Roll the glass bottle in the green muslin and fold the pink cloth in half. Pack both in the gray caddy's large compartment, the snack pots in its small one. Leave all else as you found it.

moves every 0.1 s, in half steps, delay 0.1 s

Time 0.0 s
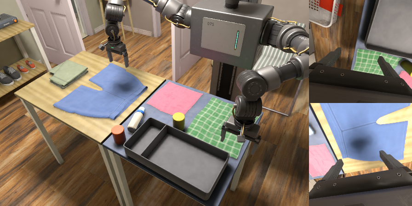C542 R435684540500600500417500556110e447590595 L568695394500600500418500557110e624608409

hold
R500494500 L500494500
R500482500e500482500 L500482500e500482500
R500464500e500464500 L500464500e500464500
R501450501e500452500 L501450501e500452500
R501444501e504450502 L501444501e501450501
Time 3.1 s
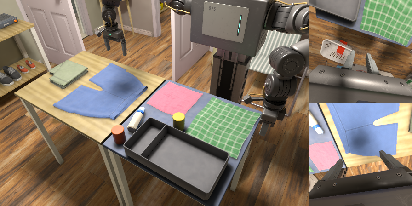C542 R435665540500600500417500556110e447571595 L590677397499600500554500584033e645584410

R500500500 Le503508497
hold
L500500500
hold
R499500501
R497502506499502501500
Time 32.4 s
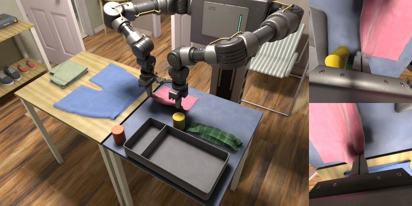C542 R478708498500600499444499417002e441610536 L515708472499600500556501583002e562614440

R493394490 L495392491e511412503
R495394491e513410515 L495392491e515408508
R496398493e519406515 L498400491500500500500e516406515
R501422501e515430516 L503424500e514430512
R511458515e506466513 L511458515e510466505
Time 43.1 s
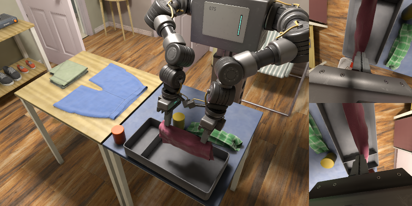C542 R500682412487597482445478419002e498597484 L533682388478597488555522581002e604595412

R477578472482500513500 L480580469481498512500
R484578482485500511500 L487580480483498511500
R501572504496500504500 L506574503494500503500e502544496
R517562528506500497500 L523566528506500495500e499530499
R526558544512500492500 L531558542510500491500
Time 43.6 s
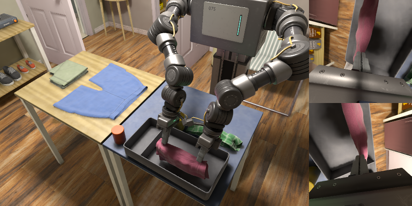C542 R496701406480593471448464422002e500612482 L529701382471593477552536578002e604609410

R529556549513500491500 L533556548512500489500
R530556551515500489500 L533558548513500491500
R529556547515500492500 L533558545513500491500
R529556547515500492500 L533558545512500489500
R526552544512500492500 L531554542512500489500
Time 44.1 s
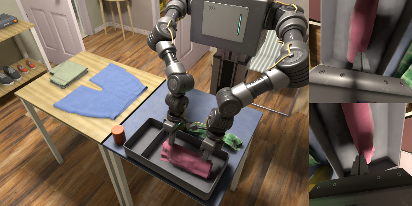C542 R504715417487597481446477419002e498619483 L537715394478597488554523581002e606617409

R518542535509500495500 L523544534
R512532525506500497514 L515534522503500497514
R506518513 L509520510
hold
hold
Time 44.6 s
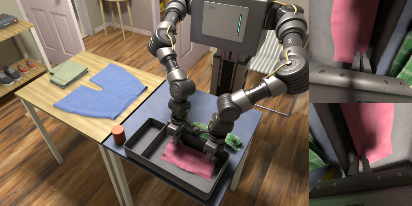C542 R509725424492599488445485418016e498625483 L543725400483598493555515582013e606623409

R499500501
hold
hold
hold
R501478501 L501482501
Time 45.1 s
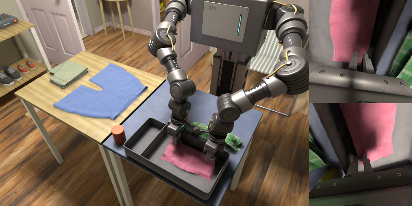C542 R509725425491599488445485418016e498625483 L543725401483598493555515582016e606623409

R501454504 L503460503e503468494
R503428506 L506434503e512446492
R504414510 L512424510501500499540
R498410521 L521432532499500496540
R488422538501500499500 L533452560497500494540
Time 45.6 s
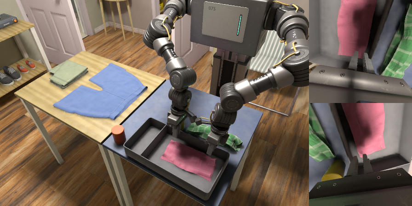C542 R509710426491599488445485418016e494615484 L544711402483598493555515582020e609614408

R470444565503500497500 L542468581496500493540
R458460587504502496500 L545474591496502493540
R450468600504500496500 L544480593495502491531e493472504
R449470601506500497500 L541482587495502491500
R452472601506500497500e422468569 L532488568
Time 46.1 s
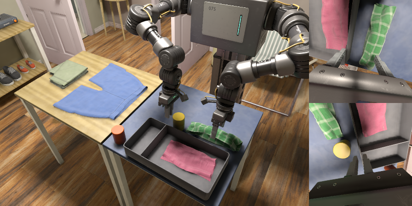C542 R501697446493599490445488417016e475603495 L555704423489599489557515581088e612606408

R453472600507500496500e426468573 L523492546499500496500
R453472600507500496500e431470576 L513496523
R450470600507500496500e435474581
R449470601e439472588
R450472600504500496500
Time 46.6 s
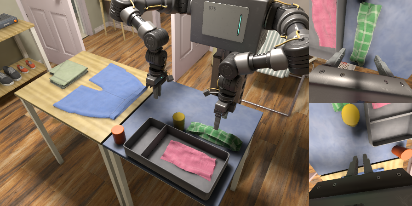C542 R488689471496600494445493417016e456595515 L559702432491599488557515581088e608603409

R451472601507500496500
R453470600507500496500
R453470597506500497500
R456472591504500496500
R465478575e479490581
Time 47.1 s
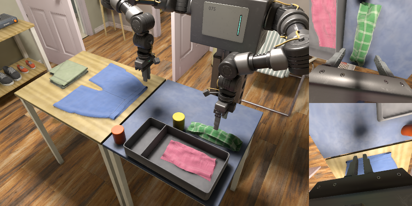C542 R475681497499600498445497417016e443590540 L559702432491599488557515581088e608603409

R476486551504500499500e488490555
R488492525e496494525
Re500498506
hold
hold
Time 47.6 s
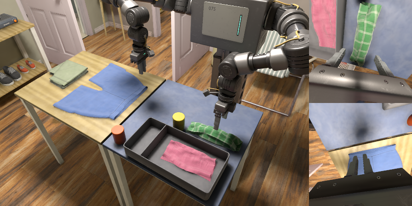C542 R471678506500600500445500417016e439588554 L559702432491599488557515581088e608603409

L499518499
L497536494
R500500500 L497554494
L497560494
L499564496
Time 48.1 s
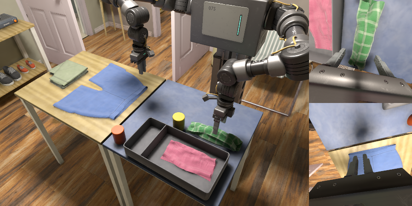C542 R471678506500600500445500417016e439588553 L559710431492599488557515581088e607608409

L499562499
L501554501e494540503
L501540501e493526504
L500522500
L499508501
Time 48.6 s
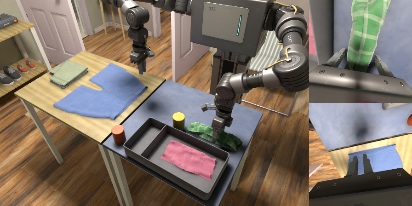C542 R471678506500600500445500417016e439589554 L559724430492599488557514581088e606620409

hold
L500498500500500500460
L500498500500500500460
L500500500500500500460
L500500500500500500462
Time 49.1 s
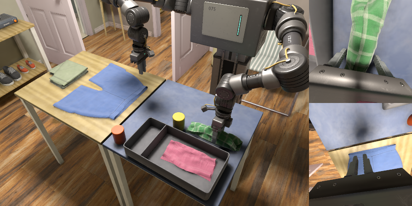C542 R471678506500600500445500417016e439588553 L559724431492599488557515581076e605620409

hold
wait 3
L501504499500500500493
hold
hold
L501480501500500500504
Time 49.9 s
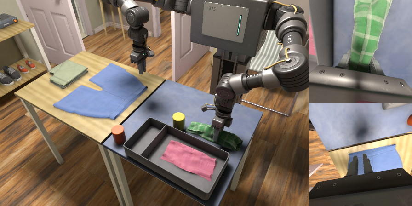C542 R471678506500600500445500417016e439588553 L559724430491599488557515581051e605620409

L501452501
L499424499
L500404500
L500396500e513418502
L495400494e511418506
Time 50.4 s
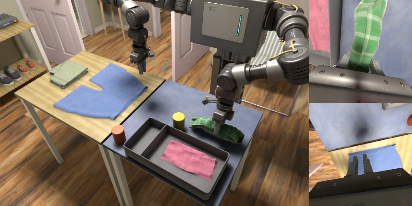C542 R471678506500600500445500417016e439588553 L559710430491599488557515581050e607610409

L467426470497500503500e498440510
L440454443491500505500
L418480426488500508500
L410494419488500508500
L406500415488500508500e454512515
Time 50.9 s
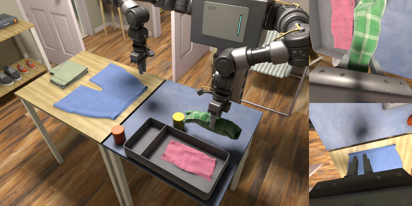C542 R471678506500600500445500417016e439588553 L548693421488598483557520580050e606597411

L409502415487500509500e451514518
L409504415487500509500e448520520
L413510420488498511500e447526522
L429530432491498508500
L450554448493500504500
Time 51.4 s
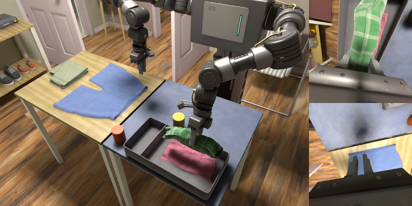C542 R471678506500600500445500417016e439588553 L524695399482595474555532578050e592602416

L468574465
L480580475
L488576481499500501500
L489564483
L488548484
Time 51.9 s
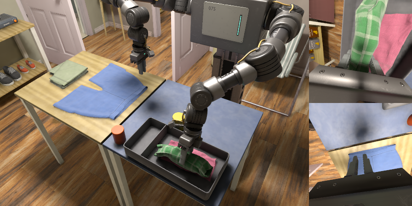C542 R471678506500600500445500417016e439588553 L516712390480594472554535577050e583617420

L488534484
L488528484
L489524485499500501513
L495516491
hold
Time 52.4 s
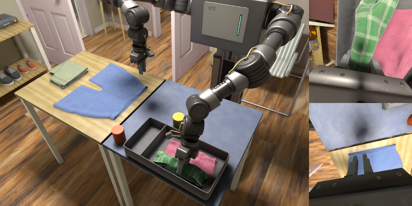C542 R471678506500600500445500417016e439588553 L513722385480594471554535576055e578627425

hold
hold
hold
hold
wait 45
R513506485497504497540 L503478503
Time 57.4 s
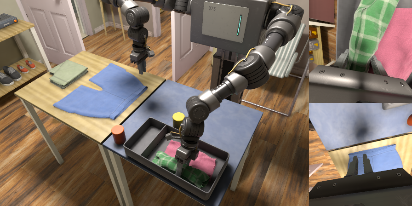C542 R471678506500600500445500417016e439588553 L513722385479593471554536576063e578628425

R530512465495506494540 L505452509
R548520440492508491540 L509426513e521432475
R564526422489510488540 L519416518501500499500e527422473
R573530411487512485537 L544422525506500497500e547426468
R575530407487512485500 L572438534509500495500e565432462
